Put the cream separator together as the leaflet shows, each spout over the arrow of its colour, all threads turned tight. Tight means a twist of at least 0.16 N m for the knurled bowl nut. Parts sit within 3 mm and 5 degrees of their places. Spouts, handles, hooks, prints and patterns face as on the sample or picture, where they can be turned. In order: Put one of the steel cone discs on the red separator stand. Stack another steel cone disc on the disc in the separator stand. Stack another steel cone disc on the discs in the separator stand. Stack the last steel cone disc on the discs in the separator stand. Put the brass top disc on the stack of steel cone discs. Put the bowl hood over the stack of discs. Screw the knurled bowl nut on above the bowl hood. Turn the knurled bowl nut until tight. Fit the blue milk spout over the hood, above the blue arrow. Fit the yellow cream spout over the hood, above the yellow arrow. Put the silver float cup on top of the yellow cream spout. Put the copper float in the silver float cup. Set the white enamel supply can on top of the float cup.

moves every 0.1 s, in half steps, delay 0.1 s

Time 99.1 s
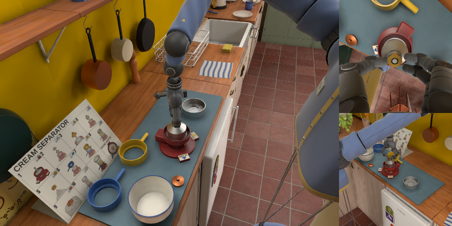C540 R498680457500600500494500600037t500470659i515529660m485528660e549537531

hold
R500498498500502500500t500506500i500495500m500495500
R500498498500506500500
R503498497500506500500i500495500m500495500
R503498497502506500500t500498500i500495500m500495500
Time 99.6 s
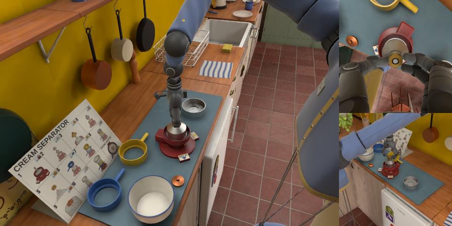C540 R498680456500600500496500600029t500473659i515524660m485524660e549537531

R500498498502506500500i500495500m500495500
R500498498500506500500i500495500m500499500
R503498497500510500500t500503499i500498499m500498499
R503498497500514500500t500510495i500494496m500493496
R503498495500530500500t500515493i500490494m500489494
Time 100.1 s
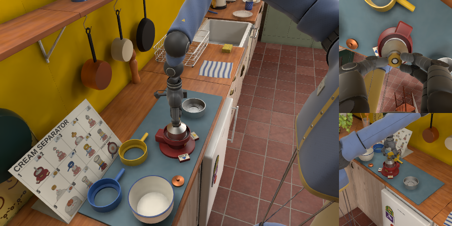C540 R498680456500600500504500600026t500473659i515520661m485521660e549537532

R503498497500550500500i500489494m500488494
R503498497500574500500t500511495i500491495m500490495e501520513
R503498497500590502500t500513493i500489494m500488494
R503498495502596500500t500515492i500488493m500487493
R503498495502598500500e499526512
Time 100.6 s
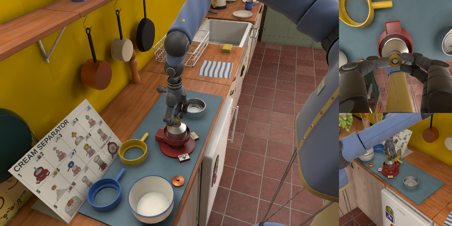C540 R498680456500600500560500580025t500473659i515520660m485521660e550541534

R501498494500598500500
R501498494500598500500e501524513
R503498495500598500500
R501498494502598500500e498522508
R501498494502598500500
